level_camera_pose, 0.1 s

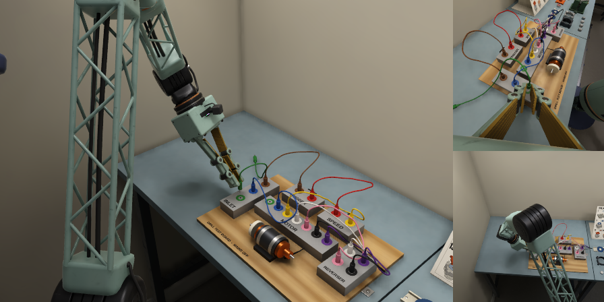R -10 786 1064, 47 84 -28, -52 0 -85, 11. Camera 897, -2 55 84, 100 4 0
R497697516547584472448500415011

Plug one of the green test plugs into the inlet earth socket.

R497700516547584471448500415000
